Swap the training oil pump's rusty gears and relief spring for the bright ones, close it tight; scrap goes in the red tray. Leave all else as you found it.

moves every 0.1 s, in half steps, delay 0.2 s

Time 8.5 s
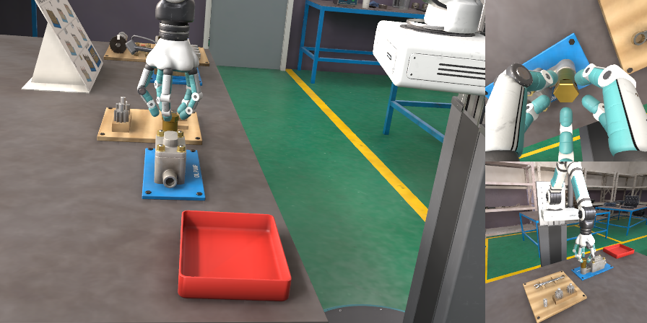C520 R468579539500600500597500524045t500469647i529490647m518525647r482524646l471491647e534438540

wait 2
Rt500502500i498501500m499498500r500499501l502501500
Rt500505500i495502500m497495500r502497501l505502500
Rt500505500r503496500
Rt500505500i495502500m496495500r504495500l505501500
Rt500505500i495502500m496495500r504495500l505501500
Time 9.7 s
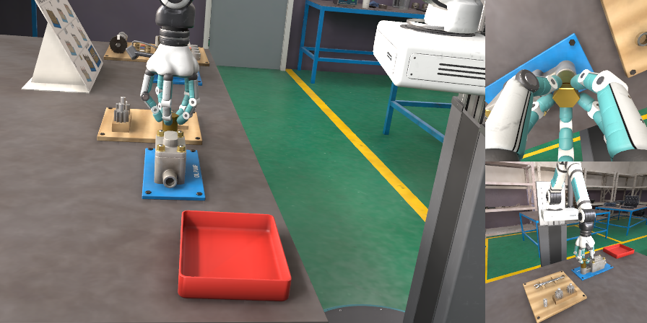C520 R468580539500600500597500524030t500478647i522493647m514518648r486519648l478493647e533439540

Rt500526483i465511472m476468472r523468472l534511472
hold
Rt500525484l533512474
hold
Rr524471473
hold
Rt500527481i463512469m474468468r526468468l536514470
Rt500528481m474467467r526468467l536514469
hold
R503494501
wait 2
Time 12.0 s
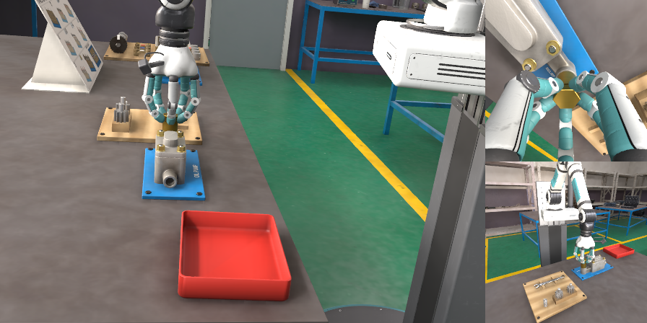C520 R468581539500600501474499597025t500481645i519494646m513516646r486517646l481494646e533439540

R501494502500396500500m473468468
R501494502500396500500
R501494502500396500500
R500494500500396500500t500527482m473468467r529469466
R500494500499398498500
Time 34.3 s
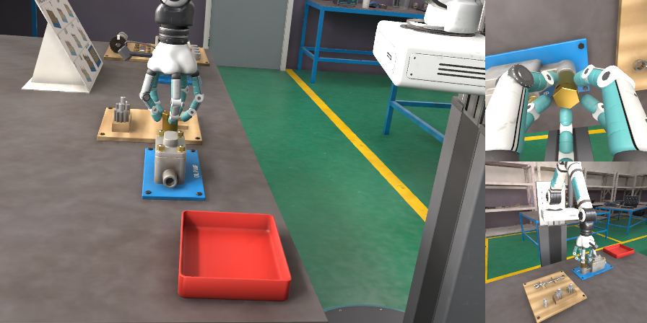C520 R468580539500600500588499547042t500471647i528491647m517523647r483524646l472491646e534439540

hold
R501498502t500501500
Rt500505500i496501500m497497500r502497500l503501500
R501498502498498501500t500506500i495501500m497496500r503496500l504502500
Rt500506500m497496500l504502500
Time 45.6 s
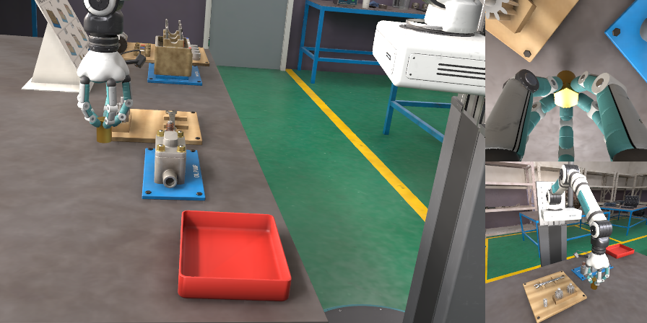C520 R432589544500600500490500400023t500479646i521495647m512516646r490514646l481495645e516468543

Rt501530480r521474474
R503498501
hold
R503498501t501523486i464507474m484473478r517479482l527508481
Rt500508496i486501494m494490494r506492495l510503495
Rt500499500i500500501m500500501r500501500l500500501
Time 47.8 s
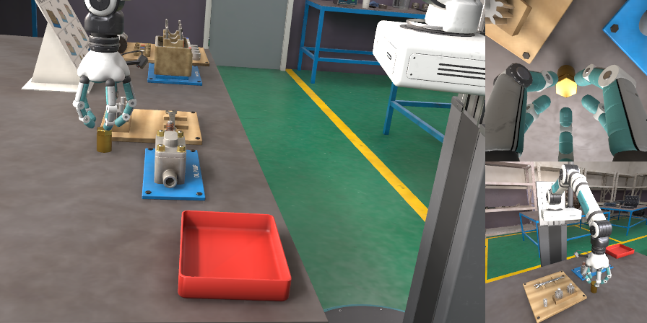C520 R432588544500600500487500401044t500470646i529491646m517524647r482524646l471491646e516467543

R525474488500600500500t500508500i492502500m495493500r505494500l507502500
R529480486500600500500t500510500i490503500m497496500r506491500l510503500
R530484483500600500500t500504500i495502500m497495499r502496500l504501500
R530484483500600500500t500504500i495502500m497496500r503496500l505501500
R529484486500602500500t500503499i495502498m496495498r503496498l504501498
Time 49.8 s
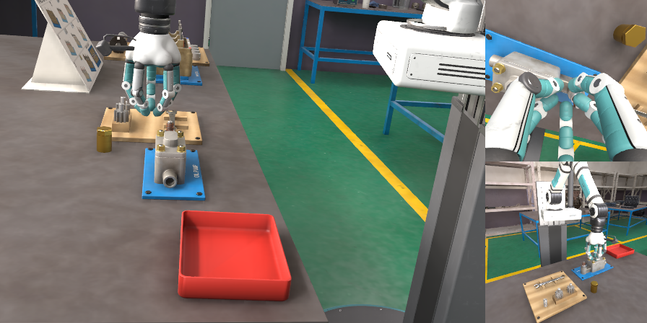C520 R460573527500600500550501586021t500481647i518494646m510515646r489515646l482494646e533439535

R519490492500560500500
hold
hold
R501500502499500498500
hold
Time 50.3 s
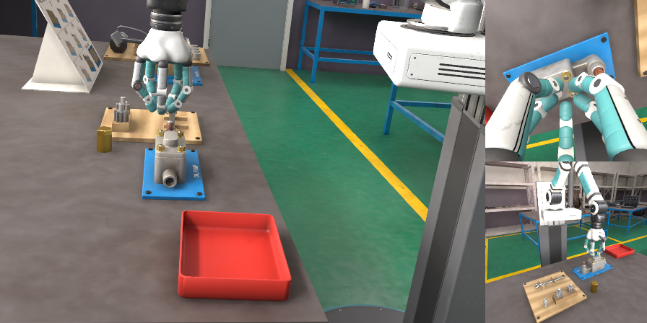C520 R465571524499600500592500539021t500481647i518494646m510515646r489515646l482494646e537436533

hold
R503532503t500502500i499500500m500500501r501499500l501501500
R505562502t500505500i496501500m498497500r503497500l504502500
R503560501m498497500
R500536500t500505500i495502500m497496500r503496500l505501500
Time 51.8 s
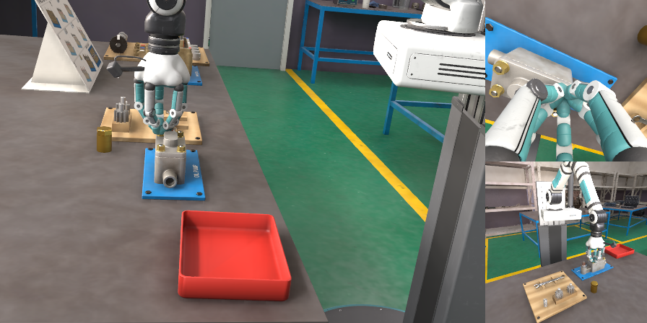C520 R465582524499600499527501596005t500490646i507498644m504509645r490507646l492494646e531442533

R504508505501396502500
R504508505501396502500
R502508506500396500500
R502508506500396500500
R500508506501396502500
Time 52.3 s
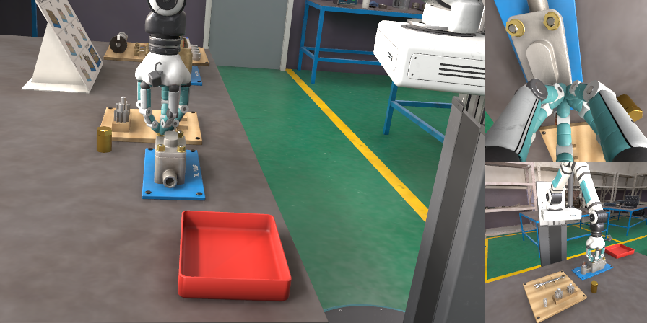C520 R465582524500600500435500576005t500490646i507498644m504508644r490507645l491494646e531442533

R500508504501396502500
R500508504500396500500
R499508503500396500500
R497508503501396502500
R497508503501396502500
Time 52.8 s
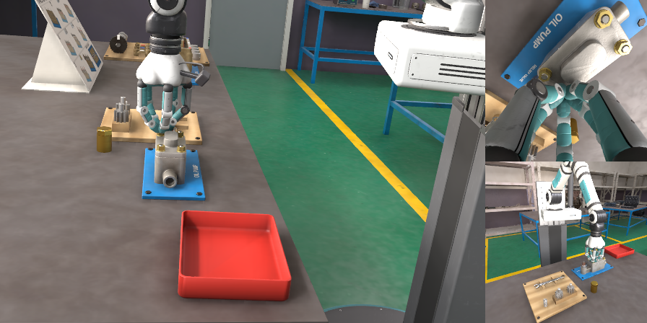C520 R466582524500600500400500490004t500490646i507497644m504508644r491507645l491494646e531442533

R496508502500398500500
R498508501500398500500
R498508501499396503500
R497508499499396503500
R497508499500396500500
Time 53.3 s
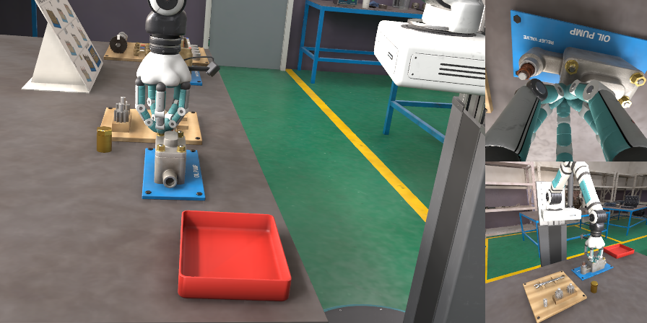C520 R466582524500600500451500413004t500490646i507497644m504508644r491507645l491494646e531442533

R499508498500396500500
R499508498500396500500
R501508497500396500500t500498501i505499503m503503502r502504501l497501501
R501508497500396500500t500506496i493502496m496492495r509494494l509505494
R503508497498396501500t500515490i482506487m489483486r515484485l520509485
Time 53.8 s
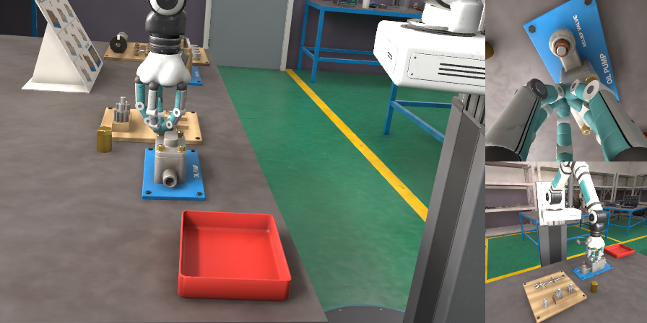C520 R466582525500600500544500410004t500490645i507497644m504508644r491507645l491495645e531442533

R504508498498398501500t500522485i474508479m484476478r519477477l529511476
R504508498500408500500
R504508498500444500500
R504508498500480500500l527510478
hold
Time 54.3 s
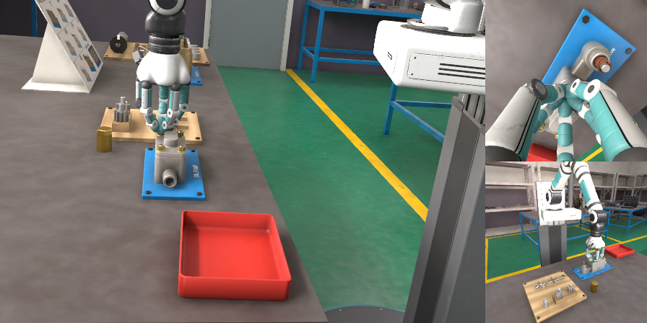C520 R465582524500600500598500482003t500491645i508497644m505508644r493507645l491496645e531442533

hold
R504494500t500519486m485478479r517478478
R504482500500506500500t500512491i483506487m490485487r512485486l518507486
R504478498498542501500t500499498i498501497m500498497r503499497l502502496
R504480498498582501500t500491501i510496503m507507502r496508502l491498501
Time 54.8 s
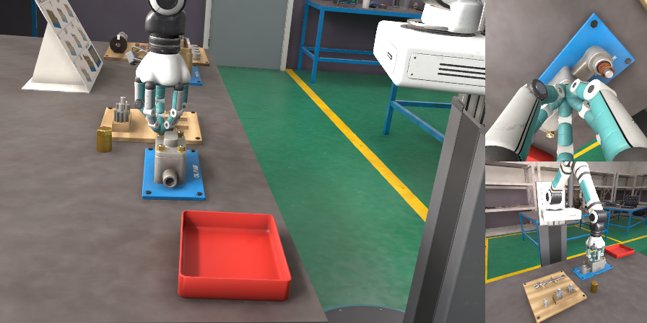C520 R465582524500600500600500490002t500491645i508497644m505508644r493507645l491496645e531442533

R503490503500600500500i511496503r496508502l491498502
R501494502500602500500m505505502
R501494502500602500500t500497501
R501494502500604500500
R501494502500604500500
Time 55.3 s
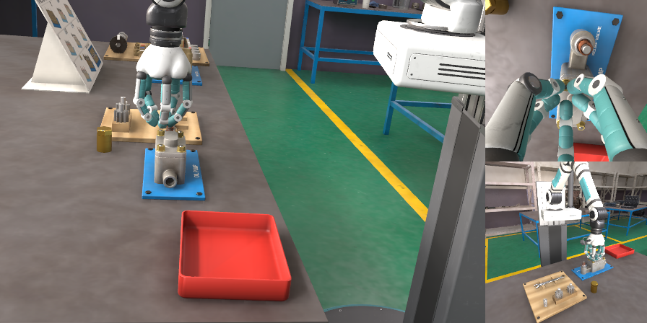C520 R466579524500600500570500428018t500483646i516495646m510514646r490514646l484495646e533440533

R501492502498604501500
R501492502498604501500
R501494502500602500500
R501494502500602500500
R503492501500604500500
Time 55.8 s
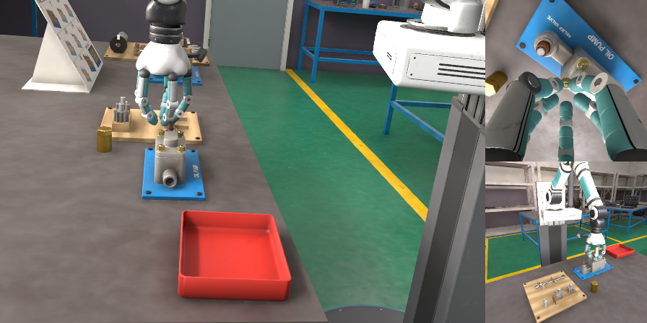C520 R465577524500600500479500402021t500481646i518494646m511515646r489515646l483494646e534439533

R503492503500604500500
R502494504498602501500
R502494504498602501500
R503492501500604500500
R503492501500604500500
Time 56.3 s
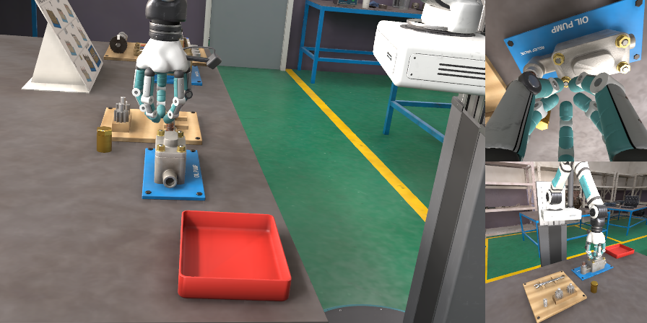C520 R465576524500600500412500453021t500481646i518494646m511515646r489515646l483494646e534438533

R503494501500604500500
R503494503500602500500
R503494501498602501500
R503492501498604501500
R503492501500604500500
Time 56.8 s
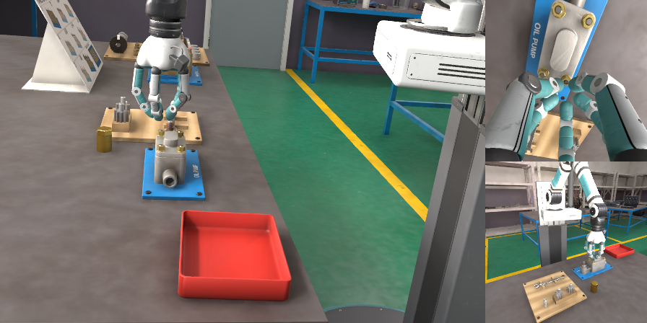C520 R465574524500600501417500555021t500481646i518494646m511515646r489515646l483494646e535438533

R503492501500602500500
R501494502500602500500
R501494502500604500500
R503492501500604500500
R503492501500604500500
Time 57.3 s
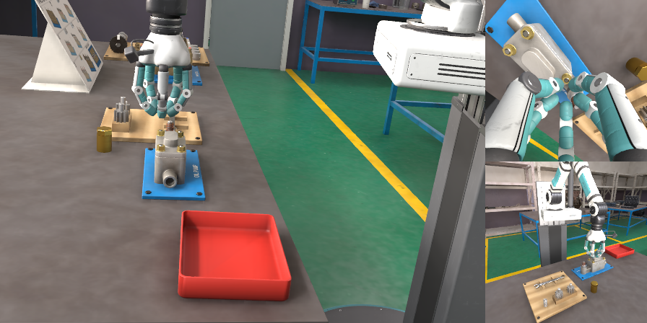C520 R466573524500600500499500600021t500481646i518494646m511515646r489515646l483494646e536437533

R503492501500604500500
R503494501501602502500
R503494501501592502500
R503496501500556500500
hold
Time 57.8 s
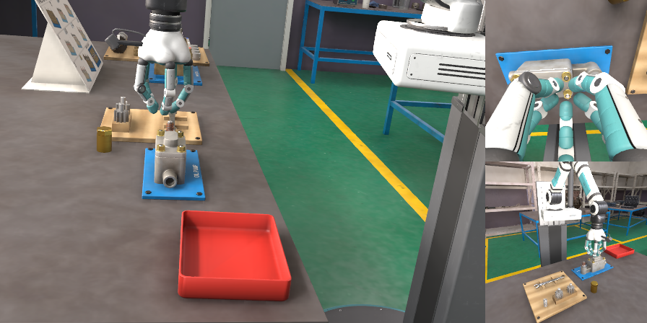C520 R466572524500600500582500557021t500481646i518494646m511515646r489515646l483494646e537436533

hold
hold
R503532501t500502500i499501500m500499500r501499500l501501500
R503562501t500505500i496501500m498497500r503496500l504501500
R501560502
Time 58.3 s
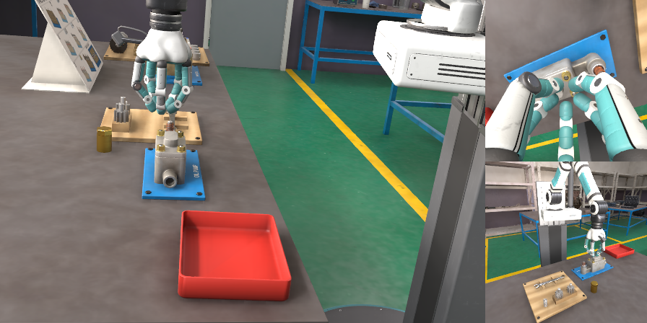C520 R466571524500600500594500535021t500481646i518494646m511515646r489515646l483494646e537436533

R501536502t500505500i496501500r503496500l505501500
R503516503t500505500i496502500m497497500r503496500l505502500
R503502501498490501500t500505500i496502500r503496500l505502500
R503500501498454501500t500499500i498501500m500501500r499500500l503501500
R503500503500416500500t500509495i488504493m493490493r507489492l511504493
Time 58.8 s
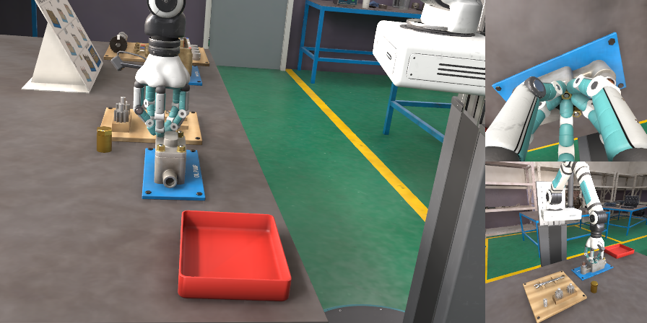C520 R465583524500600500594500535012t500487647i514495647m509512646r493511647l487496647e531443532

R503500503500400500500t500517489i478507484m487480484r515480482l522509483
R503500503500396500500t500523484i471509476m482474477r521474475l527515475
R503500503500394500500i472507477r522475474l522517479
R505504502500394500500t500519486i477505481m485479480r521479478l523513479
R503506503500396500500i476506481r521479477l524513479
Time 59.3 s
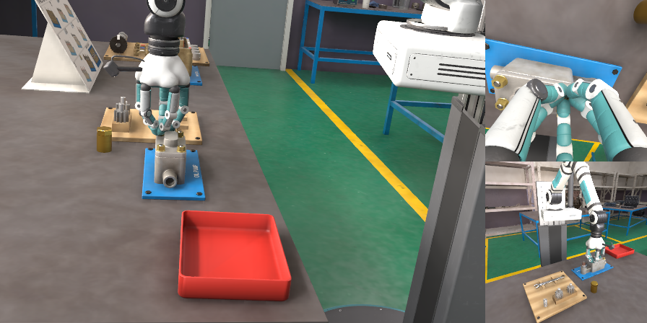C520 R465583524500600500548500588005t500491645i508499643m506508644r490506645l493493644e531442533

R503506503500396500500
R502506504501394502500
R502506504500394500500
R502506504500396500500
R500506504500396500500
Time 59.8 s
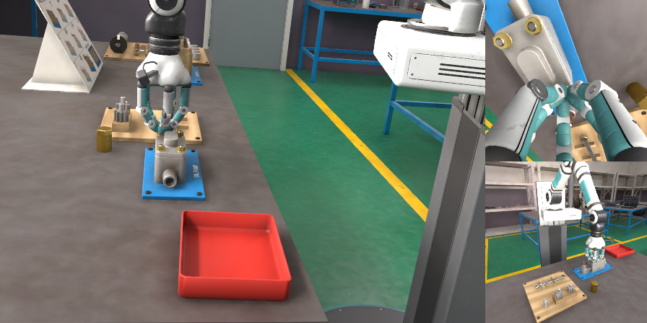C520 R465582524500600500454500589004t500491645i508499643m506508644r490506645l493493644e531442533

R500506504500396500500
R499506503500396500500
R499506503501396502500
R499506503501394502500
R498506501500394500500
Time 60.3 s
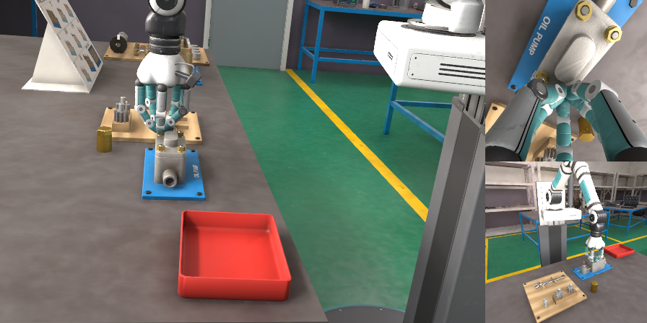C520 R466582524500600500402500522004t500491645i508499643m506508644r490506645l493493644e531442533

R498506501500396500500
R498506501500396500500
R500506500500396500500
R499506498498396501500
R499506498498394501500
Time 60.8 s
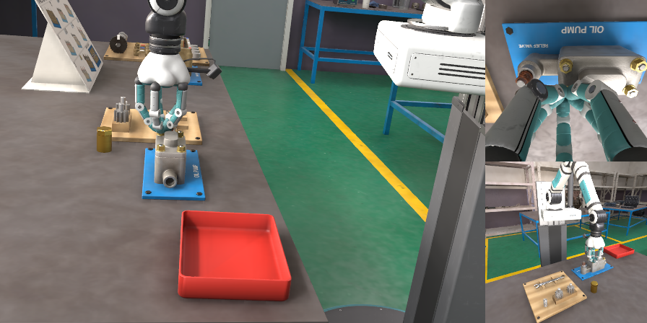C520 R466582524500600500434500425004t500491645i508499643m506508644r490506645l493493644e531442533

R499506498501394502500
R501506497501396502500
R501506497498396501500
R501506497498396501500
R504506498500396500500
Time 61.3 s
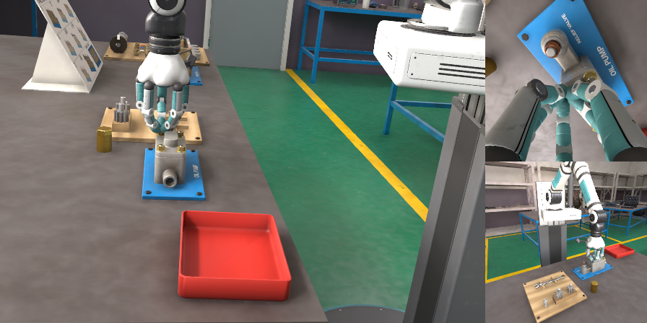C520 R465582525500600500525500403004t500491645i508499643m507508644r491506645l493493644e531442533

R504506498500396500500
R504506498500396500500
R504506498500404500500
R504506498500442500500
R504506498498480501500
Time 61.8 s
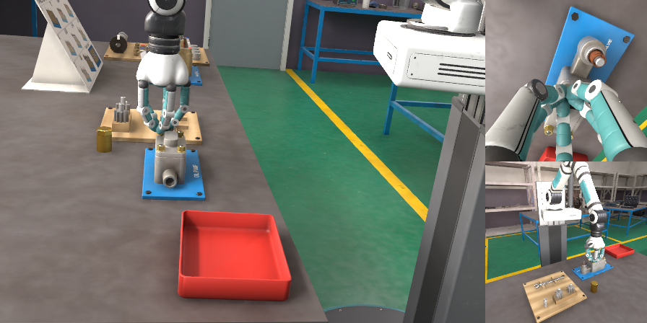C520 R465582524500600500594500466004t500491645i508499643m507508644r491506645l493494644e531442533

hold
hold
R504492500t500518487i477506481r519479478l524512479
R504480500499506498500t500512492i484503489m489486488r515485486l516509487
R504478500500544500500t500501498i497499498m497497497r506498496l502504497
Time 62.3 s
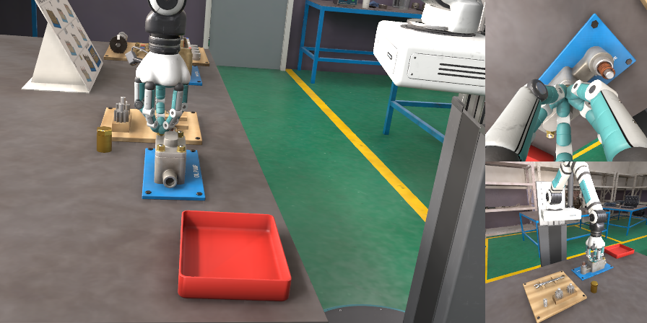C520 R465582524499600500600501491004t500491645i508499643m507508644r491506645l493494644e531442533

R504480498500584500500t500493501i506497502m503505502r499506501l493501501
R503492501500602500500t500493502i508496504m505505503r498507502l493500502
R501500502500604500500
R501502502500606500500
R501500502500606500500
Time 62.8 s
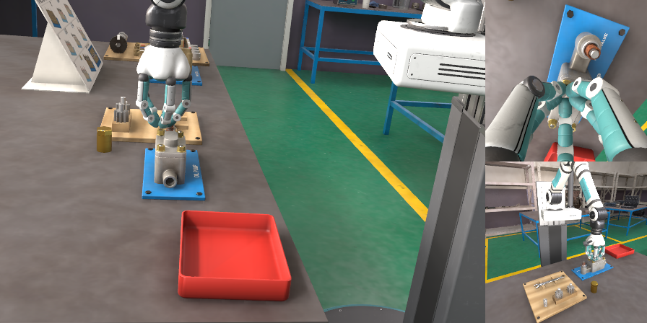C520 R466579524500600500582500442011t500486646i512496645m508511645r492510645l487495645e533440533

R501498502500604500500
R503498501498604501500
R503498501498606501500
R501498502500606500500
R501498502500606500500
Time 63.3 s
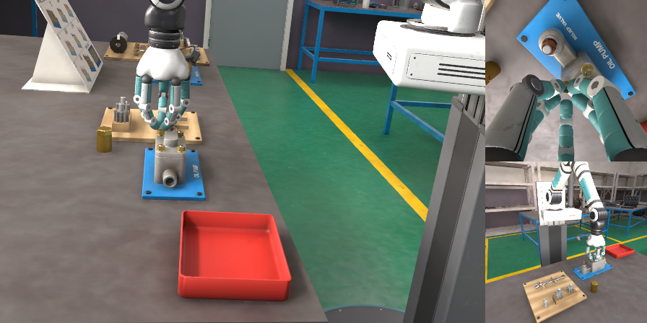C520 R465580524500600500497500400015t500484647i515495647m509513646r491513646l485495646e533440533

R503498501500604500500
R503498503500604500500
R502498504500606500500
R502500504500606500500
R503500501498606501500
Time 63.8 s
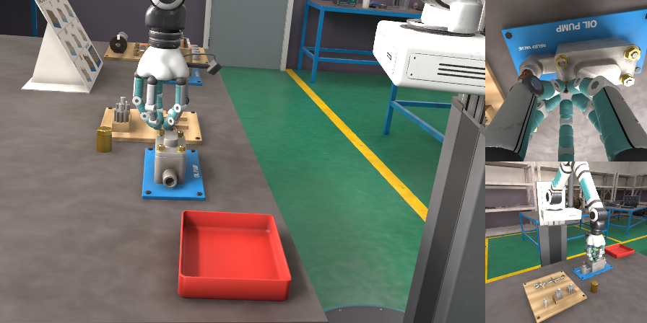C520 R465580524500600500414500448015t500484647i515495647m509513646r491513646l485495646e533440533

R503498501498606501500
R503496501500604500500
R501498502500604500500
R503498501500606500500
R503498503500606500500
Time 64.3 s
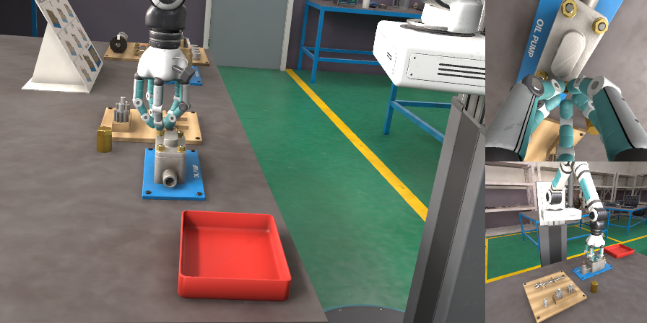C520 R465580524500600500410500544015t500484647i515495647m509513646r491513646l485495646e533440533

R503498501500604500500
R503500501498604501500
R503500501498606501500
R503498503500606500500
R503498501500604500500
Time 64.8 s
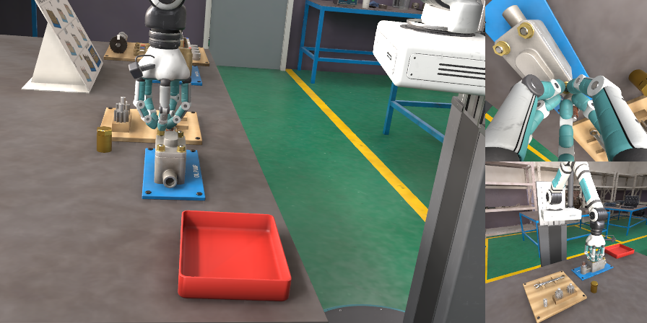C520 R465580524500600500488500599015t500484647i515495647m509513646r491513646l485495646e533441533

R503498501500578500500
R501498502500536500500
hold
R503498501
Rt500501500i499500500
